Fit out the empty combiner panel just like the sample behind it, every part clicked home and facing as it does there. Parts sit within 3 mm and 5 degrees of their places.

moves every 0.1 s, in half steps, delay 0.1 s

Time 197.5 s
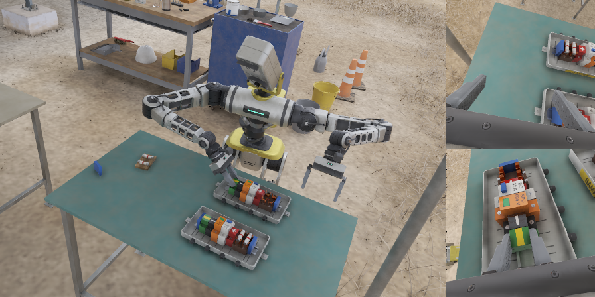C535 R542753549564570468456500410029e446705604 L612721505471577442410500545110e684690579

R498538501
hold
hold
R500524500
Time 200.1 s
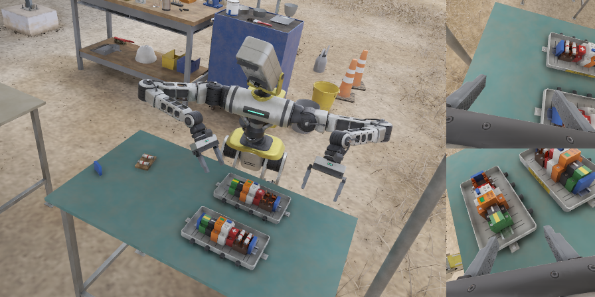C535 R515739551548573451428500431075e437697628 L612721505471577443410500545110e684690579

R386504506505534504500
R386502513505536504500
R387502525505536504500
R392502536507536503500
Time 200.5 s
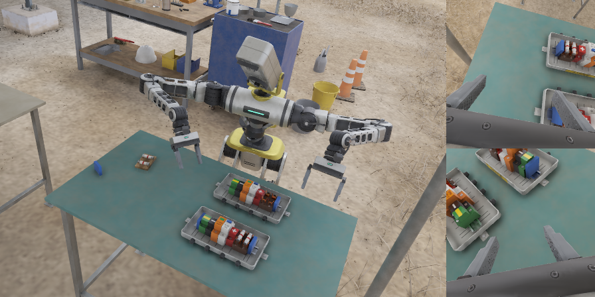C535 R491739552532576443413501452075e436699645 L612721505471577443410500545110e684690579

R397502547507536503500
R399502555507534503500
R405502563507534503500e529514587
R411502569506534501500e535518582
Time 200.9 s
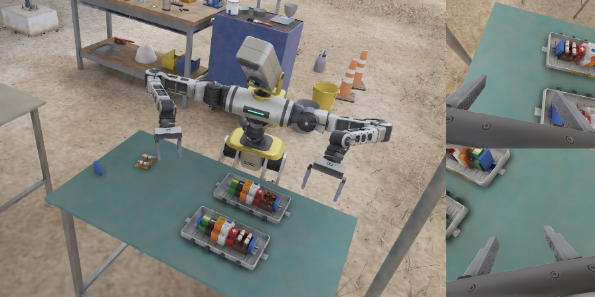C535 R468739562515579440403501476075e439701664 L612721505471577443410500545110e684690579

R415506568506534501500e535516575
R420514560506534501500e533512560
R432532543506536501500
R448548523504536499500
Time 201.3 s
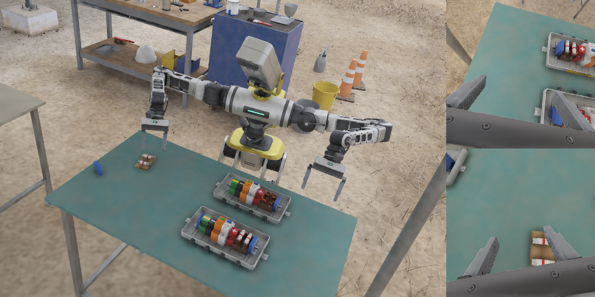C535 R450741576500581441400501501075e446704680 L612721505471577443410500545110e684690579

R467552505503530501500
R482546495501524502500
R494528494500514500500
hold
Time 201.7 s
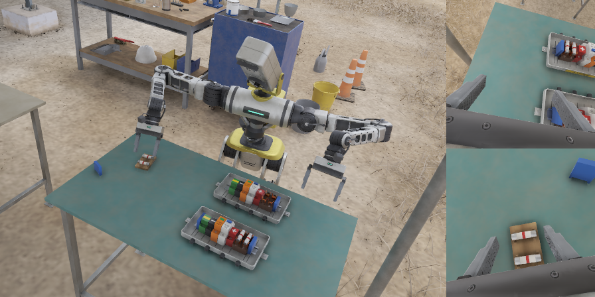C535 R442751578487582445403500523075e447703681 L612721505471577443410500545110e684690579

hold
hold
R501506497504500499500
R498512494509500499500
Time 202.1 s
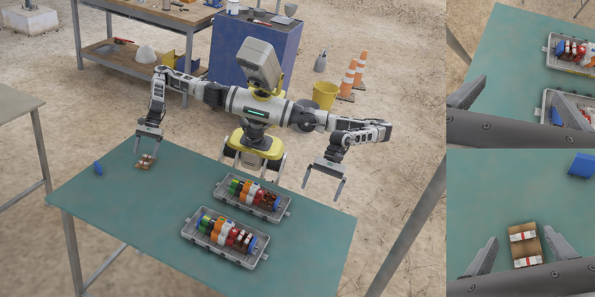C535 R442752578486582445403501526075e446703680 L612721505471577443410500545110e684690579

R496522491514498496500
R495528489516498494490
R496530491511500498500
R498524494
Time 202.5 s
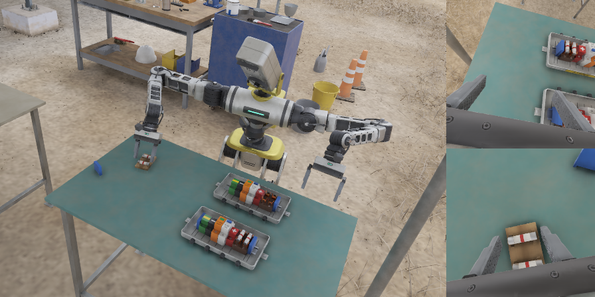C535 R441757576489588453403501525065e443702674 L612721505471577443410500545110e684690579

R501514497
hold
hold
R500500500500500500460
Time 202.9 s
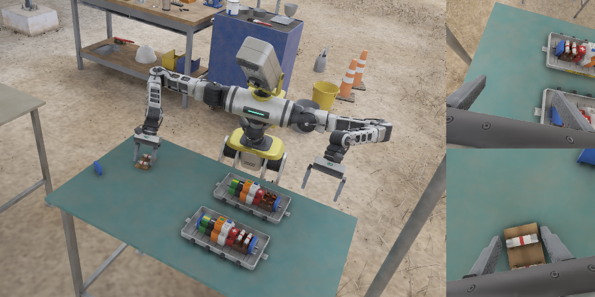C535 R441760575488588454403500525065e442702672 L612721505471577443410500545110e684690579

R500500500500500500460
R500500500500500500460
R500500500500500500490
R500500500500500500490
R500500500500500500490
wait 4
R500478500500498500500
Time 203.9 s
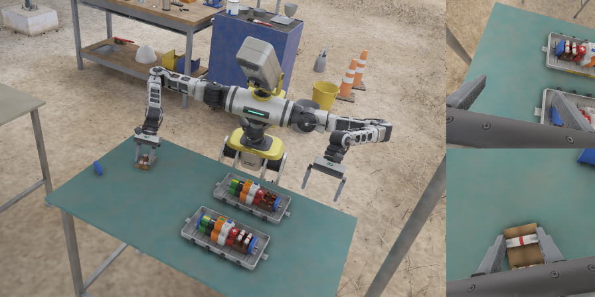C535 R441760575488588454403500525050e442702672 L612721505471577443410500545110e684690579

R500452500500494500500
R503424498500486500500
R511408495500478500500
R539414486500470500500
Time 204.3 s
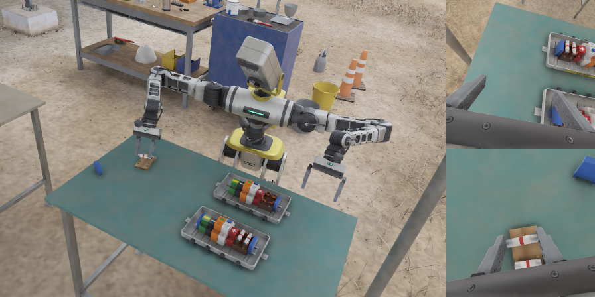C535 R441748575492588453402500518050e443702673 L612721505471577443410500545110e684690579

R568434476500468500500
R590464469498470501500
R601486464497474499500
R605498464497476499500
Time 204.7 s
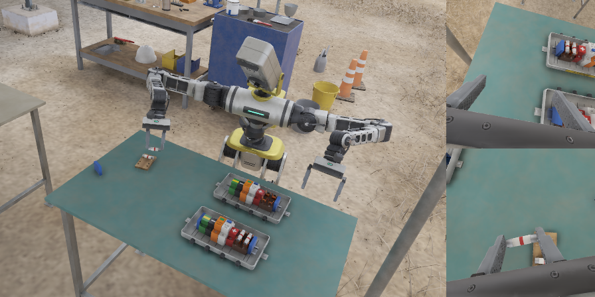C535 R456736570502587451400500496050e440701667 L612721505471577443410500544110e684690579

R605500464497478499500
R605500464496478498500e486482425 Le501500502
R607498465496476498500
R604498465497476499500
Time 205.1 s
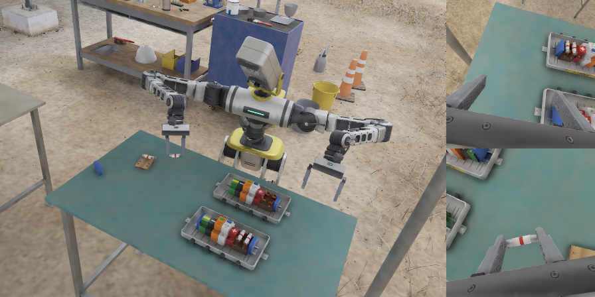C535 R479736562510586451402500479050e436699652 L612721505471577443410500544110e684690579

R607500465499476498500
R605500464498478497500
R604500465496478498500e518482397
R605498466496476498500e525480400
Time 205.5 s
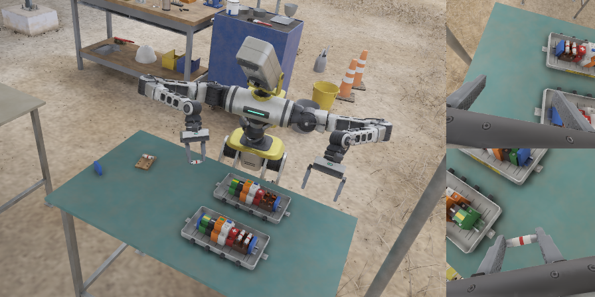C535 R502736555520586452407501463050e437695631 L612721505471577443410500544110e684690580

R605498466496476498500e537484396
R605500466497476499500e542490397
R605500466497476499500e550492402
R605498466498478497500e557492409
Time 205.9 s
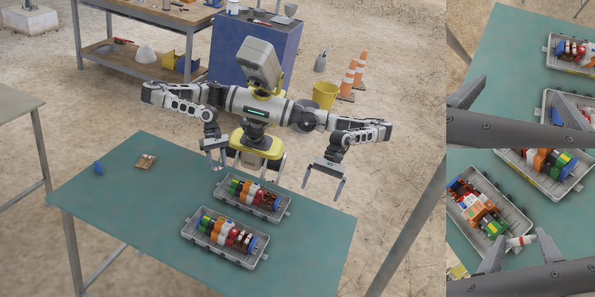C535 R524736547528585455415500447050e444691609 L612721505472577443410500544110e684690579

R605498466498478497500e562494416
R605498466496476498500e568496421
R605500466496476498500e572500428
R603500468498478497500
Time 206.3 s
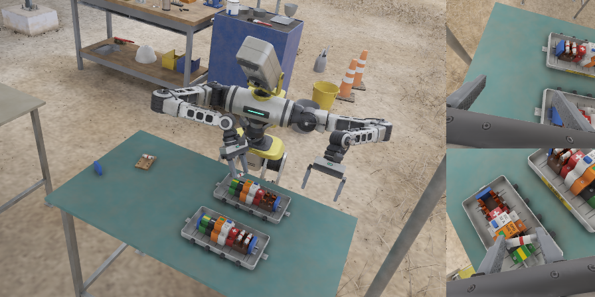C535 R547735540537583459425500433050e457690590 L612721505472577443410500544110e684690579

R602500469498476497500
R597506469498474497500
R586514474498470497500
R557530484499468498500
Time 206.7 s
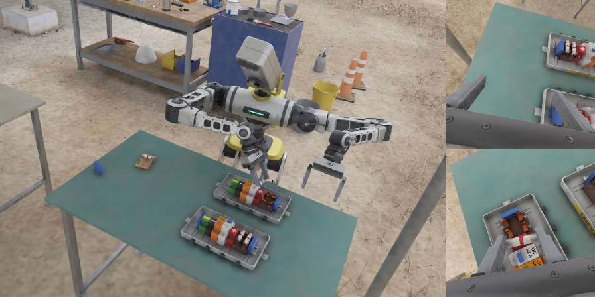C535 R568737533545582466439501421050e473691577 L612721505472577443410500544110e684690580

R527542494499468498500
R507546500499478498500
R500540500
R498524501
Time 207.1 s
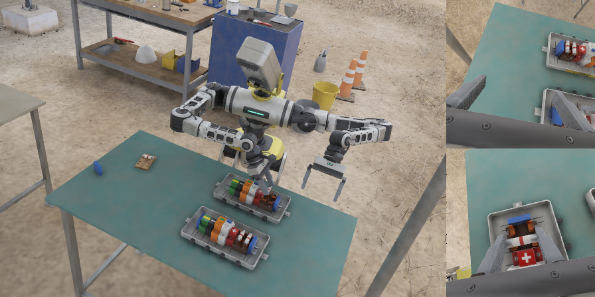C535 R574745532552582474455501411050e479699574 L612721505471577443410500545110e684690580

hold
hold
hold
R498504501500498500500
R498510501498498501500
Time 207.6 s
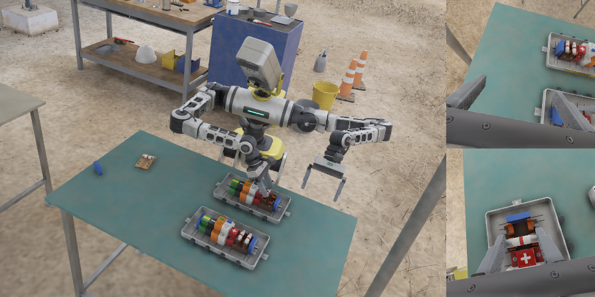C535 R574747532552582474455501411050e479701574 L612721505471577443410500545110e684690580

R498512501
R500510500
R500508500
hold
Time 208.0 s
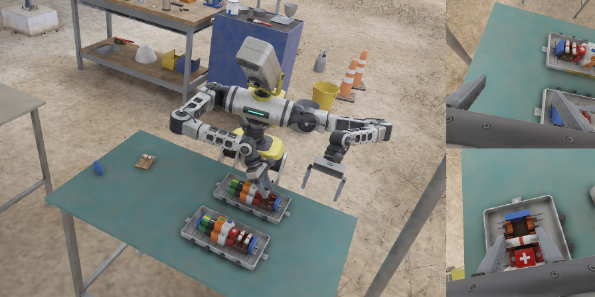C535 R574749532552582474455500410050e479702574 L612721505471577443410500545110e684690580

R500500500
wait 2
R500504500
R500510500
R501516502
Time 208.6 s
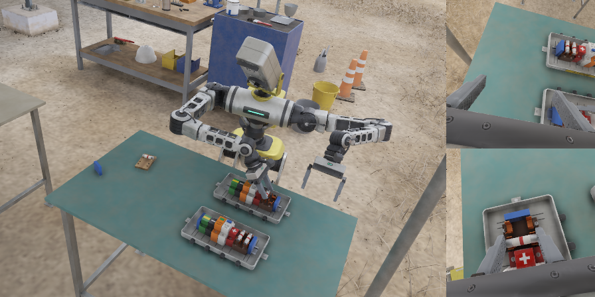C535 R574750532552582474455500410050e479702574 L612721505471577443410500545110e684690580

R500520500
R500532500
R500540500
R501534502
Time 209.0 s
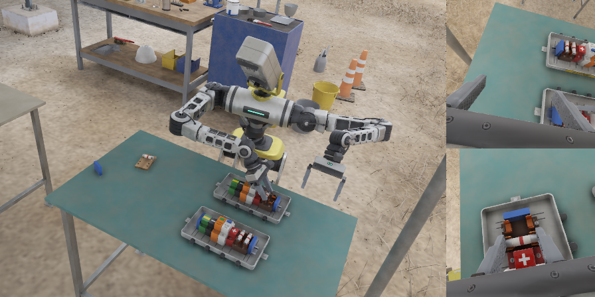C535 R574752532553581473455499411050e478703574 L612721505471577442410500545110e684690580

hold
R499534503
hold
R501532502
R501522502
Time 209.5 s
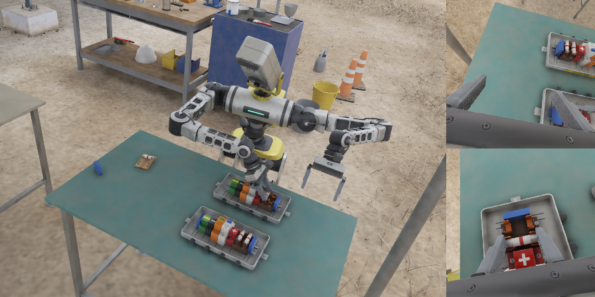C535 R574752532553580472455499411050e478704574 L612721505471577442410500545110e684690580

R501510502
R501502502e505486497
R501496502e503484498
R501494502e502492499
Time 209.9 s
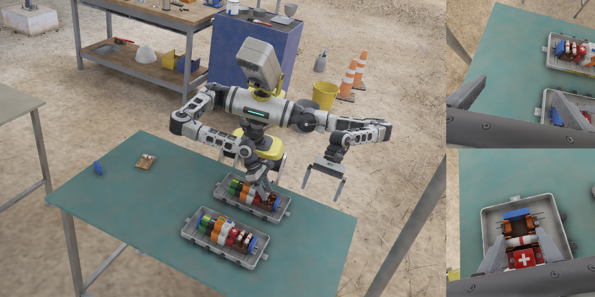C535 R574752532552581473455499411050e478703574 L612721505471577443410500544110e684690580

hold
hold
R499494503502500499511
hold
hold
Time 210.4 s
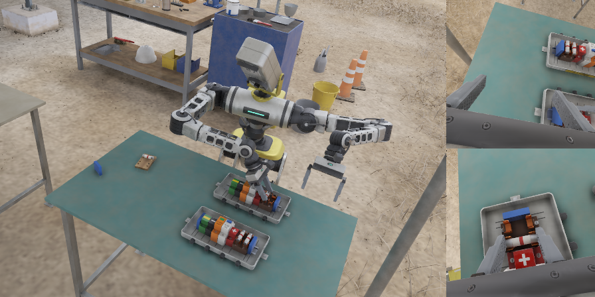C535 R574751532551582474455500411058e479702574 L612721505471577443410500545110e684690580

hold
hold
hold
R486482504
R473462510500502500500
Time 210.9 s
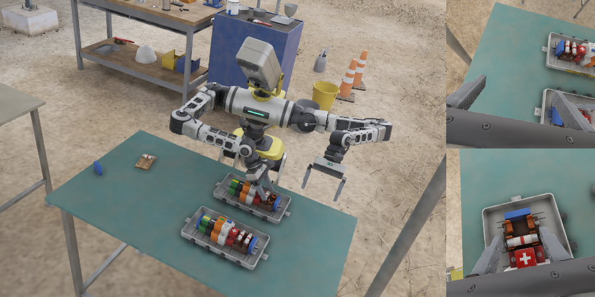C535 R574751533552582474455500411061e479702574 L612721505471577443410500545110e684690580

R464450514500514500500
R458452513500528500500
R438466512500534500500
R418482514500536500511
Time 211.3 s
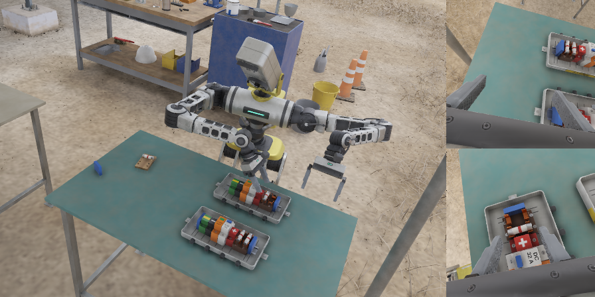C535 R567742535549582469446500416061e472696578 L612721505471577443410500545110e684690580

R400494516499536498500
R391498517499534498500
R387500517500532500500
R388500516500532500500e432500579
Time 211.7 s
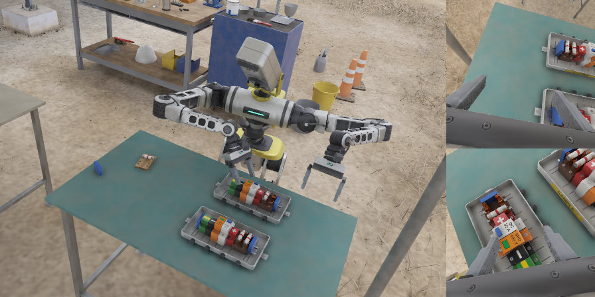C535 R546739539540581457426500432072e458694589 L612721505471577443410500545110e684690580

R388500516500532500500e438498584
R387502517500534500500e446498589
R385502519498534501500
R388500519497532499500
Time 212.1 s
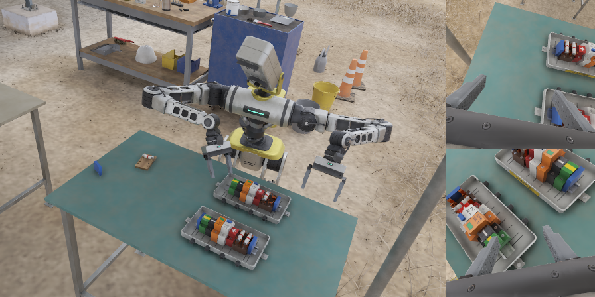C535 R522739542529581448412501452072e444694607 L612721505471577443410500545110e684690579

R388500519499532498500
R385502519500532500500
R385502519500532500500
R386500520498532501500
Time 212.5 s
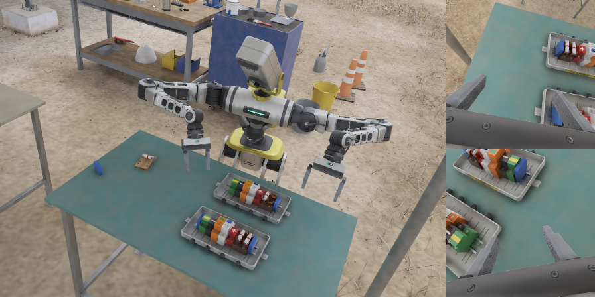C535 R498739546516580442403501475072e437697628 L612721505471577443410500545110e684690580

R386500520498532501500
R386500520498532501500
R386500520498534501500
R386500520498534501500
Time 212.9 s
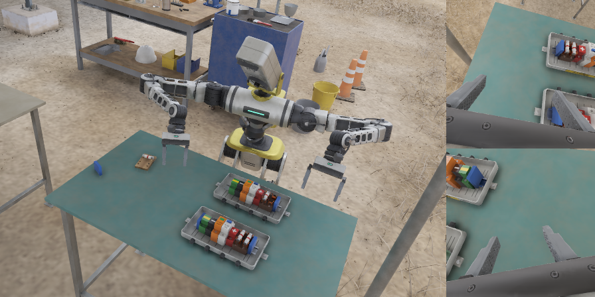C535 R474739551502579439400501498072e436699646 L612721505471577443410500545110e684690580

R386500520500532500500
R385500521500532500500
R385500521498534501500
R386500523498534501500
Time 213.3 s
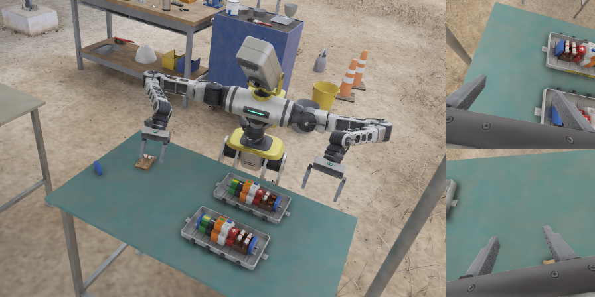C535 R449739555487579440402501522072e437700658 L612721505471577443410500545110e684690580

R386500523498532501500
R387500522498532501500
R389504521499534503500
R392508519499534503500
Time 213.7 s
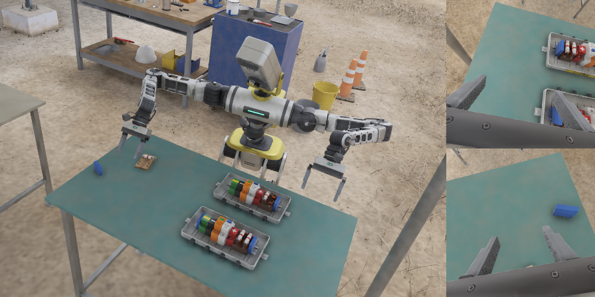C535 R425739560472578443411501545072e439701663 L612721505471577443410500545110e684690580

R406520514499536503500
R425532506498536501500
R450542500498532501500
R469538497501526502500
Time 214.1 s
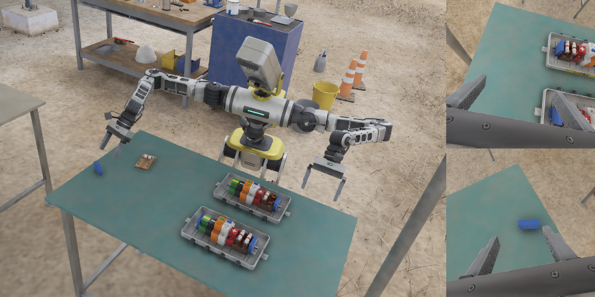C535 R404743563458577452425500566072e438701661 L612721505471577443410500545110e684690580

R486524497501516502500
hold
hold
hold
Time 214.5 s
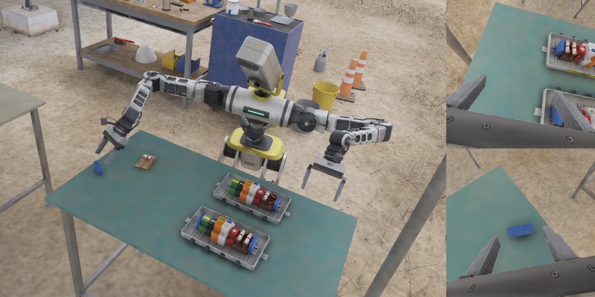C535 R400749563452577458434500575072e437702657 L612721505471577443410500545110e684690580

R496522493
R491544487500502500490
R488550486
R491538489
